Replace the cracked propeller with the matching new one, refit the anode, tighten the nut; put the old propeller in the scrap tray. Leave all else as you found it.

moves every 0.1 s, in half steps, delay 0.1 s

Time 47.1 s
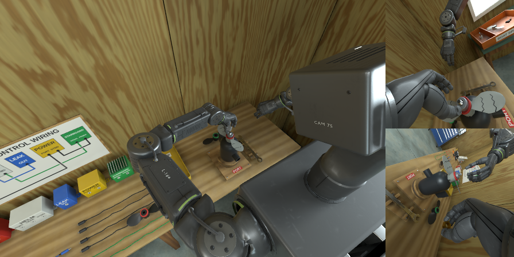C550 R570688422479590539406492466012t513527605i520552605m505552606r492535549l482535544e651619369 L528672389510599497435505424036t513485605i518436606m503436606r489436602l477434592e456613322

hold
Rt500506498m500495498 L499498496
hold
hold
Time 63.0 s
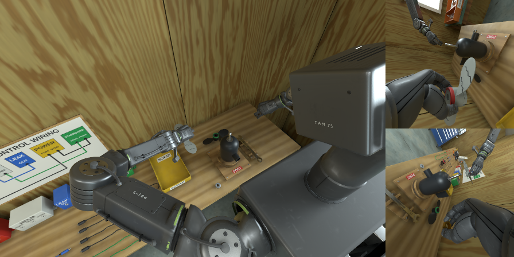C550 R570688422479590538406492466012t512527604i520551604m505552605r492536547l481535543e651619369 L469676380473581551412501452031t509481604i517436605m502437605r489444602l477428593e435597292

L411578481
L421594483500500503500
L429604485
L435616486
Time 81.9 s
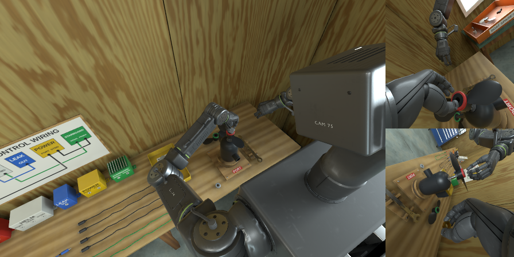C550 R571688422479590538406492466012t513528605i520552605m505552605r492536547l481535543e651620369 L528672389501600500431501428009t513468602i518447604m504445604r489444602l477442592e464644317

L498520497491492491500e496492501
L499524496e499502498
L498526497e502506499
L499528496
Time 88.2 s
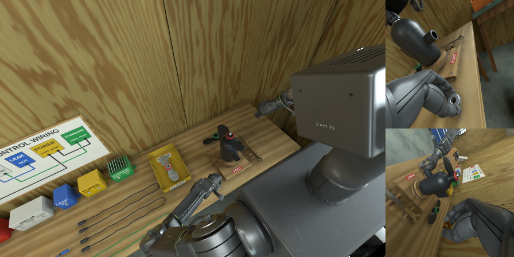C550 R571688422479590539406492466012t512528604i520551605m505552605r492536547l481535543e651620369 L511741349510599500457504410023t513485605i518449606m503449606r489451602l476448592e459667272

Lt502474493i499510496m500505497r500504500
Lt503469490i499513495m500507497
Lt502471491
Li499514495m501508497
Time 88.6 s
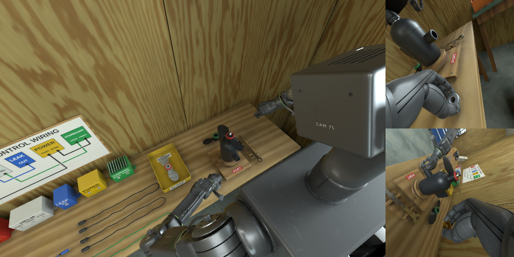C550 R571688422479590539406492466012t512528604i520551605m505552605r492536547l481535543e651620369 L511741349510599500457504410020t513482605i518448605m503448605r489455602l477453592e459667272

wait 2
L500500497
L500494497
L499472498
L500448500
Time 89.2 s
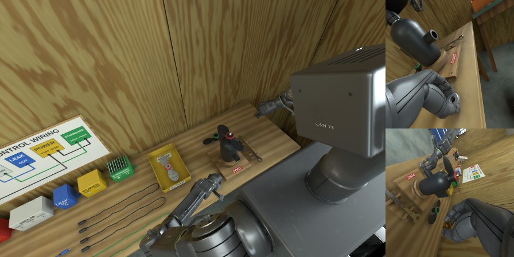C550 R571688422479590538406492466012t512528604i520551605m505552605r492536547l481535543e651620369 L511741349510599500457505410020t513481605i517448606m503447606r489455602l477453592e459667271

L498424501500502500500
L501410504500504500500t502474492m501510496
L499396513500508500500
L500386520500512500500
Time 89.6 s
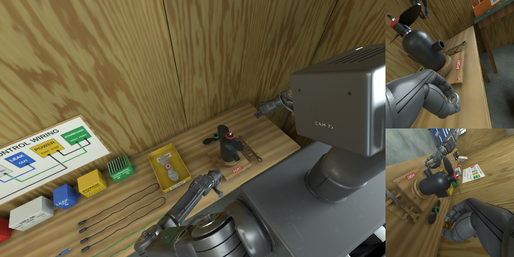C550 R571688422479590538406492466012t512528604i520551605m505552605r492536547l481535543e651620369 L511730350510599500456505410020t513481605i517448606m503447606r489455602l477453592e455664270

Rt502509497m500494497 L500378527500516500500e456450542
L498374528500516500500e460446547
L498374528500516500500e464444549
L498372528500516500500
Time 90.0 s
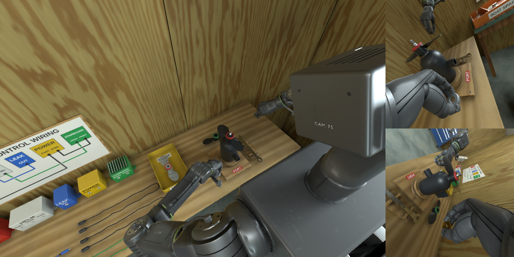C550 R571688422479590538406492466012t513527604i520551605m506551605r492536547l481535543e651620369 L511710354510600500450505414020t513481605i517448606m504447606r489455602l477453592e449657276

L500374530499516498500
L501374532499516498500
L507384537499516498500
L513398545502516499500
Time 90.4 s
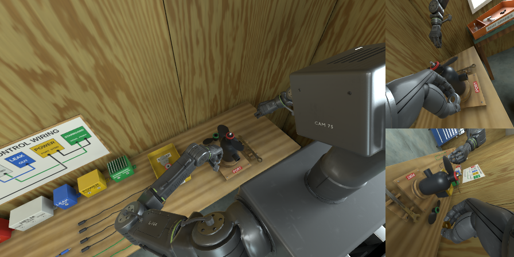C550 R571688422479590538406493466012t513527604i520551605m506551605r492536547l481535543e651619369 L511688360510599498442505419020t513481605i517448606m504447606r489455602l477453592e444647285

L526420556502512499500
L537440567
Rt499510497i499497499m499495498 L550462582500504500500
L560482592
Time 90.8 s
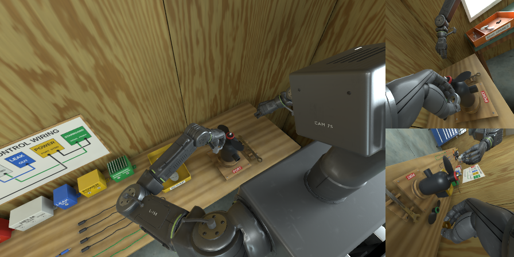C550 R570688422479590538406493466012t513527604i520551605m506551605r492536547l481535543e651619369 L515673369510599498436505424020t513481605i517448606m504447606r489455602l477453592e446642297

L565496596
L562506588
L545518561
L522526531
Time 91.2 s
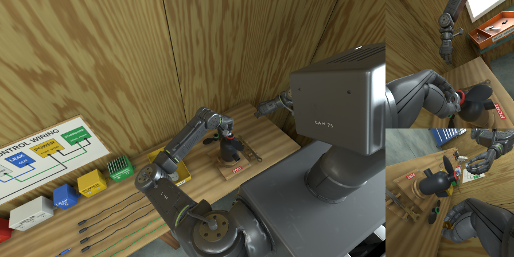C550 R571688422479590538406493466012t512527604i520551605m505551605r492536547l481535543e651619369 L525671386510599497435504424020t513481605i517448606m504447606r489455602l477453592e458640313

L506524508
hold
hold
hold
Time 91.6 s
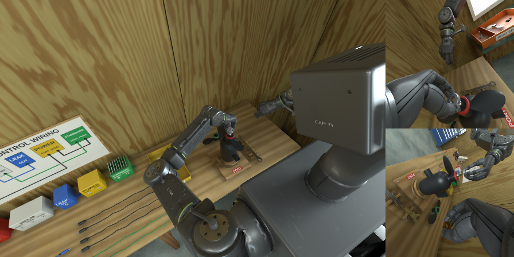C550 R570688422479590539406493466012t512527604i520551605m505552605r492536547l481535543e651619369 L528675390510599498435505424020t513481605i517448606m504447606r489455602l477453592e462642316

hold
hold
L500504497t501474492m500511495
L500510497
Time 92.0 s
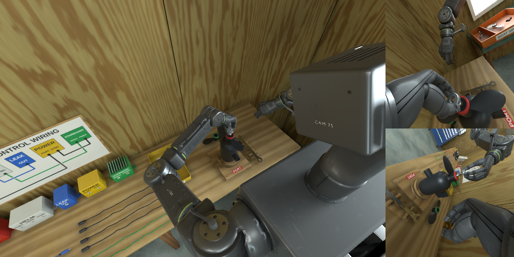C550 R571688422479590538406492466012t512527604i520551605m505552605r492536547l481535543e651619369 L528675390510599498435505424020t513481605i517448606m504447606r489455602l477453592e462642316

L500512497
L500512497
L500512497
L499514498
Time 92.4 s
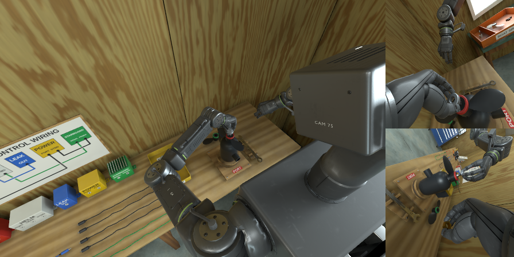C550 R571688422479590538406492466012t512527604i520551605m505552605r492536547l481535543e651619369 L529677390510599498435505424020t512481605i517448606m503447606r489455602l477453592e462643316

L499516498
L499516498
L499518496
L499518496
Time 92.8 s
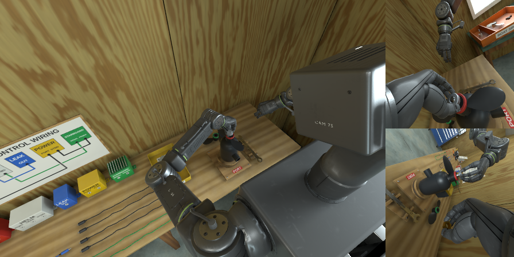C550 R571688422479590538406492466012t512527604i520551605m505552605r492536547l481535543e651619369 L529680390510599498435505424020t512481605i517448606m503447606r489455602l477453592e463644315

L499514496
hold
hold
Lt501481495i500511496m501508496
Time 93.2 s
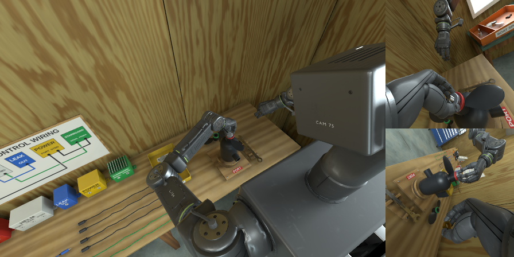C550 R571688422479590538406492466012t512527604i520551605m505552605r492536547l481535543e651619369 L529682390510599498435505424020t512481605i517448606m503447606r489455602l477453592e463645315

Lt500493499i500504499m500503499
Lt500501500i500499500m500499500r500499500l500499500
Rt499509498 Lt500501500i499499500m500499500r500498500l500498500
Lt500501500i499498500m500498500r500497500l500497500
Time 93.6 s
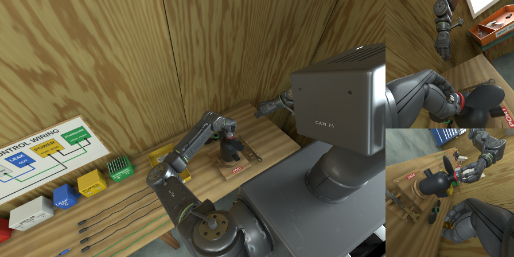C550 R571688422479590538406492466012t512527604i520551605m505552605r492536547l481535543e651619369 L529682390510599498435505424023t512483605i518446606m503446606r489454602l477453592e463645315

Lt500502500i500498500m500498500r500497500l500497500
Lt500505499i500493499m500493500r500493500l500494500
Lt500509499i500488499m500487500r500484500l500483500
Lt500505500i500491500m500486500r500485500l500484500
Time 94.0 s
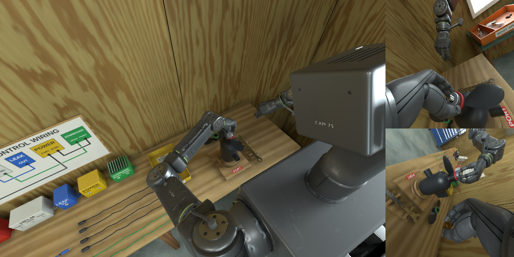C550 R571688422479590538406492466012t511527605i520551605m505552605r492536547l481535543e651619369 L529683390510599498435505424028t512485605i517443606m503444605r489450602l477449592e463645315

Lt500501500m500493500l500488499
Lt501498500m501500500r500495500
hold
Lt500498500m500502500
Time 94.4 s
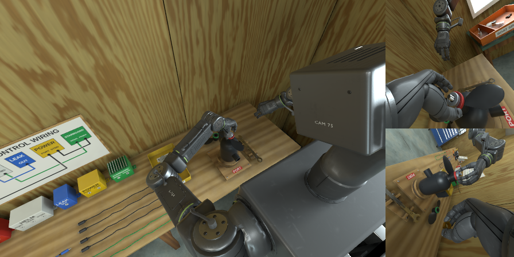C550 R571688422479590538406492466012t511527605i520551605m505552605r492536547l481535543e651619369 L529683390510599498435505424043t512489604i517434606m503432605r489435602l476433592e463645315

hold
hold
L499476498e493484508
L495454496t500497500i500504500m500503500r500503500l501504500
L475444489t500495500i500506500m500505500r500505500l501507500
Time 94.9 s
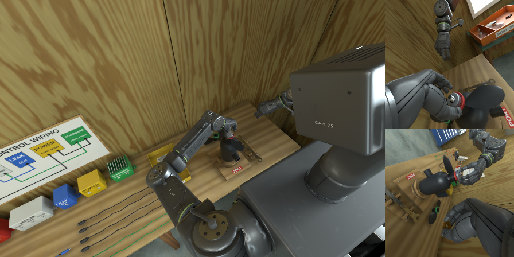C550 R571688422479590538406492466012t511527605i520551605m505552605r492536547l481535543e651620369 L528680390510599498435505424039t512487604i517435606m503435605r489435602l477433591e462643315

R494494492499500498500 L450450479498500501500i500506500m500505500r500505500
R467484472492504496500 L423462470497500502500t500496500i500506500m500505500r500505500l500506500
R433470450481508491500t501510497 L407470464497500502500t500496500m500505500r500505500
R409460433475510489500 L397476461497500502500t500496500m500504500
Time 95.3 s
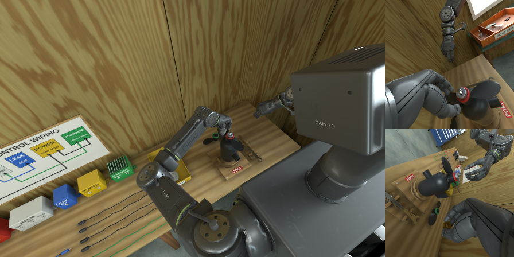C550 R566686418481592535406493468012t512527605i520551605m505552605r492536547l481535543e650619370 L518672386509600497435503424026t513481604i517443606m503441605r489441602l477441591e454639311

R402456428473510487500e454496539 L394478461497500502500t500499500i500502500m500501500
R402456428473512487500e451492541 L396478462495500504500t500494499i500504499m500502499
R404456426473512487500 L401478463t500499500i501500500m500501500
R404456426472512488500 L431484474497500502500t500495499i500502499m500502499
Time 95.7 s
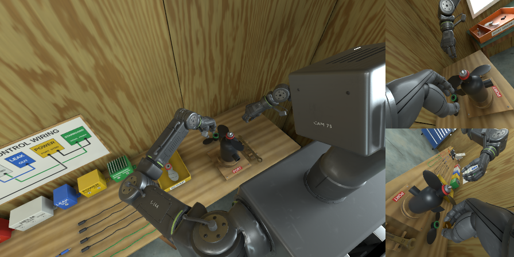C550 R551680407489597522404495474012t512527604i520551605m505552605r492536547l481535543e644618375 L502669381508600495435501424020t513477604i517446605m503444605r489443602l477442591e447637303

R404456426472512488500 Lt500501500i500498500m500500501
R405460428472512488500
R413466435475510489500 Lt500502501
R437486452482508493500
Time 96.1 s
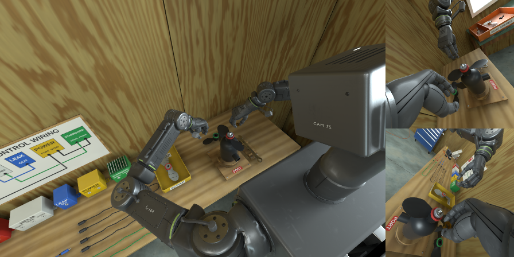C550 R535673395498600506402499481012t512527604i520551605m505552605r492536547l481535543e632619383 L495668379507600494435500424020t513477604i517444605m503444606r489443602l477442591e443635298

R462508468490504497500 Lm500500499
R485526483
R497532492498500501500
R499524496
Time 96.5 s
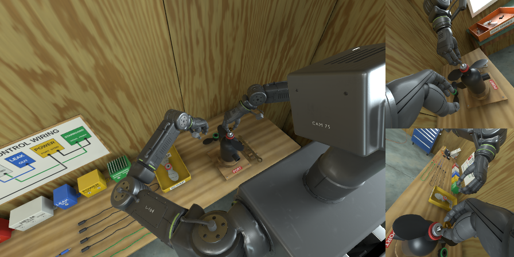C550 R528675390500600500401500484012t512527604i520551605m505552605r492536547l481535543e624621386 L495668379507600494435500424021t513478605i517444605m503444605r489443602l477442591e443635299

R500512497
hold
hold
hold
hold
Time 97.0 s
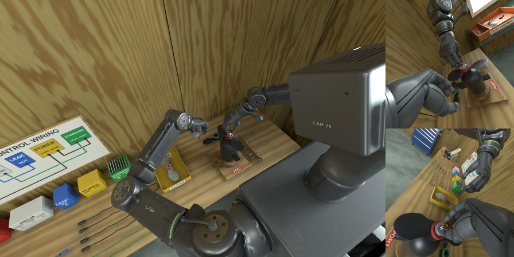C550 R528677390500600500401500484012t512527604i520551605m505552605r492536547l481535543e624622386 L495668379507600494435500424021t513478605i517444605m503444605r489443602l477442591e443635299

hold
hold
L502498499
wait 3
R500504497
R499508496
R499512496
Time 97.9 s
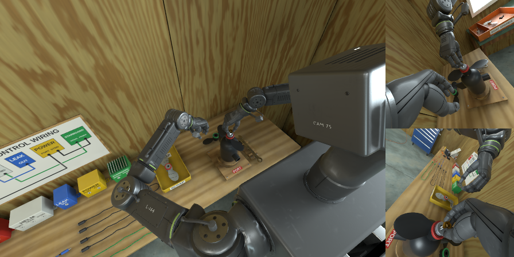C550 R528677390500600500401500484012t512527604i520551605m505552605r492536547l481535543e624622386 L495668379507600494435500424021t513478605i517444605m503444605r489443602l477442591e443635299

R499510496
R500510497
R500508497
R500506497
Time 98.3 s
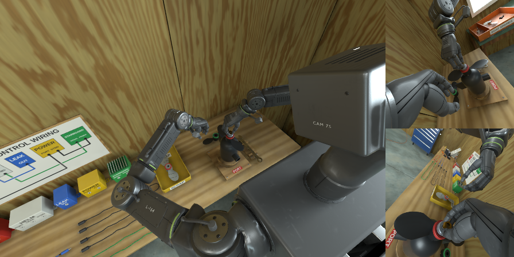C550 R528679390500600500401500484012t512528604i520551605m505552605r492536547l481535543e624623386 L495668379507600494435500424021t513478605i517444605m503444605r489443602l477442591e443635299

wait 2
Rt500505499i500499500m500497499
Rt501500500i500501500m500499500
Rt500499500m500501500
Rt500498500i500502500m500502500
Rt500498500i500502500m500502500
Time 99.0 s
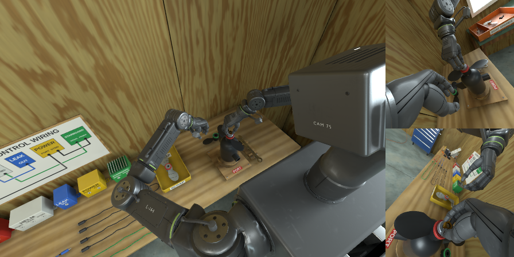C550 R528680390500600500401500484014t512526605i520552605m505553605r492536547l481535543e623623386 L495668379507600494435500424021t513478605i517444605m503444605r489443602l477442591e443635299

Rt500497500i500503500m500503500
Rt500496500i500503500m500503500r500499501l500500501
Rr500499504l500499503
Ri500502500r500499503
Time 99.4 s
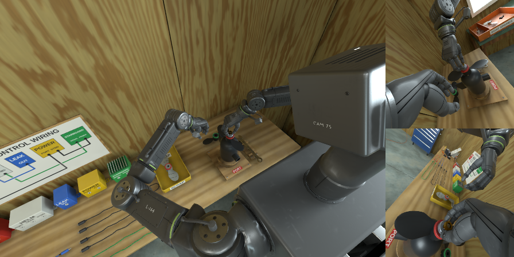C550 R528680389500600500401500484022t512522605i520556605m505556605r492535549l481534544e623623386 L495668379507600494435500424021t513478605i517444605m503444605r489443602l477442591e443635299

Rt501499500i500502501r500499506l501499504
hold
Rm501501500l500500502
Rr500500502l500500501
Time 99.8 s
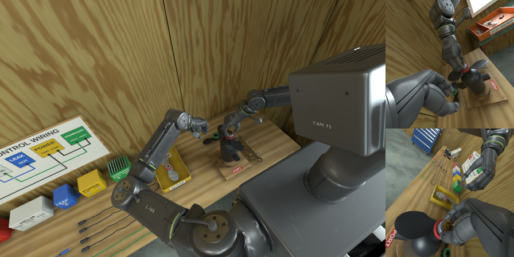C550 R528680389500600500401500484024t513521605i520558606m505557605r492534554l482533548e623623386 L495668379507600494435500424021t513478605i517444605m503444605r489443602l477442591e443635299

Rl500500501
Rl501499502
hold
R502486499e500488503
R502466499
R521456512500498500500
R551468532500492500500
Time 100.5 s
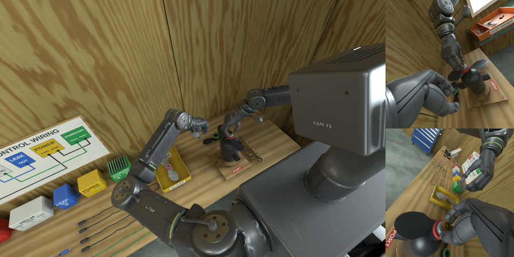C550 R528678390500600500401500484024t513521605i520558606m506558605r492534555l482532550e624621386 L495668379507600494435500424021t513478605i517444605m503444605r489443602l477442591e443635299

R579484554500488500500
R597498568500484500500
R600510568500482500500 L524502499
R593520563500482500500 L564508503
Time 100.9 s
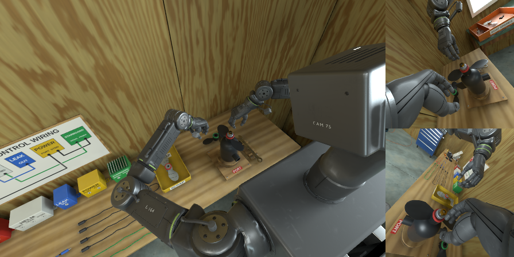C550 R539674397500600500402500478024t513521605i520558606m506558605r492534555l482532550e632619383 L495668379507600494435500424021t513478605i517444605m503444605r489443602l477442591e443635299

R581536550502482499500 L602512504
R567552540500482497500 L624514506
R552570527500484497500e496518498 L629514507
R534588512500484500500e485526503 L629514507
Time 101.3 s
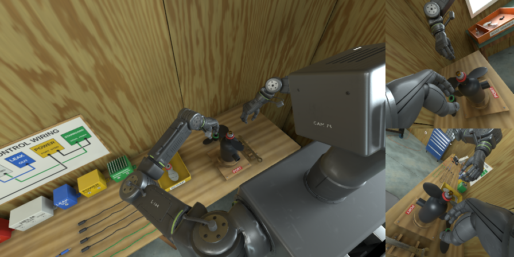C550 R554680407500600500405500468024t513521605i520558606m506558605r492534555l482532550e637620379 L509669380507600494435500424021t513478605i517444605m503444605r489443602l477442591e449637305

R519604499500484500500 L615518505e559512556
R507616490502484499500 L597522501e552514544
R500624483502484499500 L568530498
R497628480502484499500 L536540491
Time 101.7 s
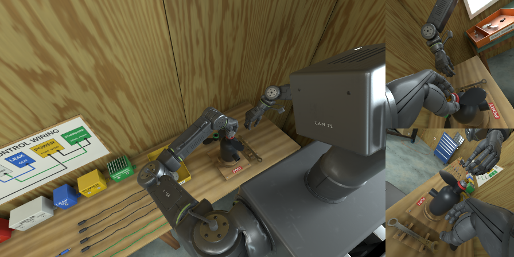C550 R559697409500600499409499458024t513521605i520558606m506558605r492534555l482532550e634626380 L530673381506600494435499424021t513478605i517444605m503444605r489443602l477442591e459640315

R499606481502486499500 L512538506
R499562488 L499524533
L479510560
R500502497 L448502578
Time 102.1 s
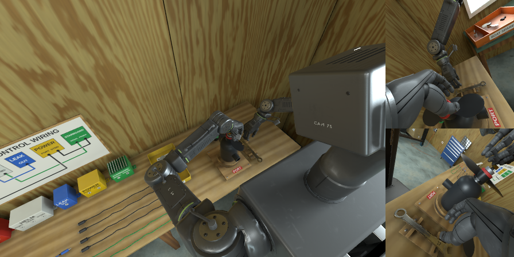C550 R559716406500600499413500451024t513521605i520558606m506558605r492534555l482532550e628635380 L534679383507600494435500424021t513478605i517444605m503444605r489443602l477442591e463643316

L428500560
L427496522
L455496483t494495499
L507498452
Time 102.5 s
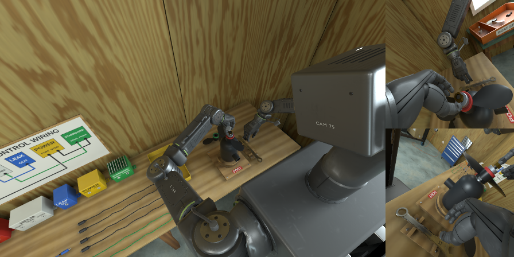C550 R559716406500600500413500451024t513521605i520558606m506558605r492534555l482532550e628636380 L524679393507600494435500424022t513479605i517444605m503444605r489443602l477442591e462641317

L550498436
L572498430
L568498450i501507499
L542500496m501506499
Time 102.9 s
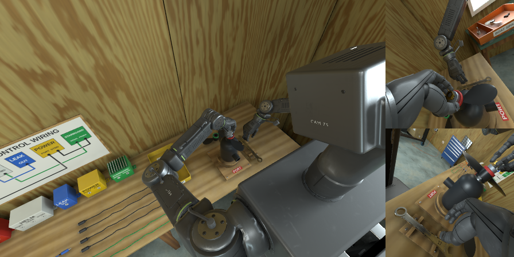C550 R559716407500600500413500451024t513521605i520558606m506558605r492534555l482532550e628635380 L531679385507600494435500424023t512478605i517443605m503441606r488439603l477442591e462644315

L496500542r501504499
L450502574
L426500564
L426498524e477482492
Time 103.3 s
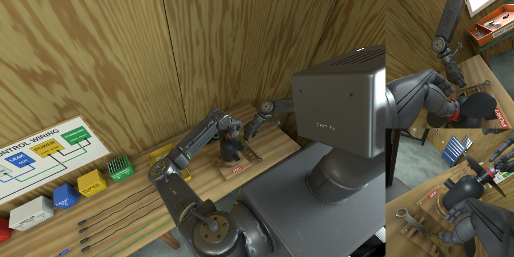C550 R559716406500600500413500451024t513521605i520558606m506558605r492534555l482532550e627636380 L530680391507600493435500424022t516479605i517444605m503444605r489444602l477442591e465642318

L460496482
L511496450
L552498435
L572498430
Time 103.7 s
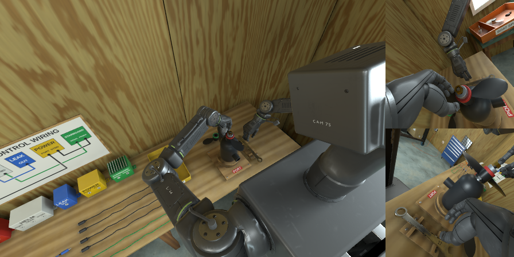C550 R559716406500600500413500451024t513521605i520558606m506558605r492534555l482532550e628635380 L524679389507600495435500424023t512478605i516440606m503444605r489444602l477442591e461642315

L566500452
L542500496
L497500544
L451500575
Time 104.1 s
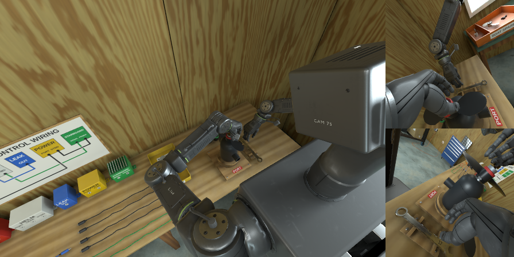C550 R559716406500600500413500451024t513521605i520558606m506558605r492534555l482532550e628635380 L534679383507600494435500424021t512478605i517444605m503444605r489443602l477442591e463643316

L424502563
L426498524
L457496482
L511496450
